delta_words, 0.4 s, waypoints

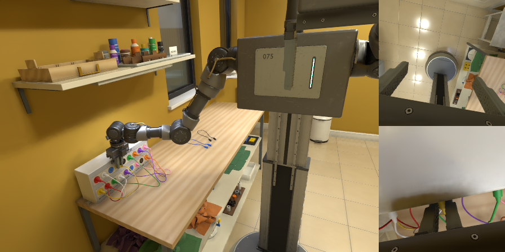R -418 584 974, -15 98 9, 49 -1 87, 12. L 202 75 308, 0 100 0, -85 0 52, 110. Base. Camera 717, -3 38 93, 100 8 0

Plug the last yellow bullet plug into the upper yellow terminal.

R left 3 up 1 away 1 tipleft 1 close 11 L left 2 away 1 tipaway 0 B500500500
